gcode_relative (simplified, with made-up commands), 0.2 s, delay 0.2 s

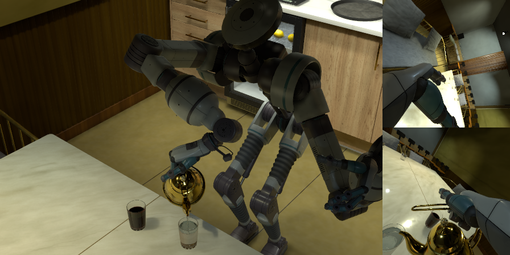R 715 104 945, 18 -22 -96, 67 -68 28, 0, tips 85 118 98, 33 58 73, 7 55 68. L 623 599 1135, 72 -69 11, -67 -64 38, 119, tips 21 13 152, 30 -130 154, 6 -130 154. Camera 1730 1066 2050, -63 -56 -54, -65 76 -2

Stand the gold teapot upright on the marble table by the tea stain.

T1 G91 G1 X-4.1 Y-4.8 Z-3.4 A4.5 B-4.1 C-0.2 S0.0
T2 G91 G1 X-0.3 Y0.5 Z0.0
